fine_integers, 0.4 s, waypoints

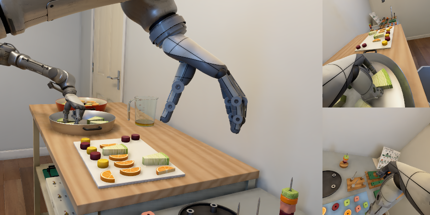R 502 -662 273, 0 0 -100, 71 -71 0, 104, tips 9 -10 133, 25 112 135, 7 113 135, -11 113 131. L 486 269 27, -22 -13 -97, -51 86 0, 24, tips 14 -23 134, 17 -77 135, 7 -48 67, -11 -47 60. Base. Camera 187 -1065 385, 49 85 -19, 87 -49 7
50185,-66240,27254,-28992,-12046,-37,10370,876,-997,13307,2488,11225,13492,651,11268,13534,-1137,11308,13134,48554,26897,2659,7698,-27816,1037,2388,1402,-2262,13363,1682,-7703,13529,695,-4836,6735,-1068,-4706,6023,0,0,0

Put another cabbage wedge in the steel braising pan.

50224,-66292,27197,-28987,-12042,-35,10370,877,-993,13308,2491,11221,13493,655,11266,13535,-1140,11305,13136,48523,26970,3035,7537,-27823,1068,2648,1379,-2002,13332,1665,-7896,13542,694,-4816,6820,-1067,-4712,6022,46,-21,-4
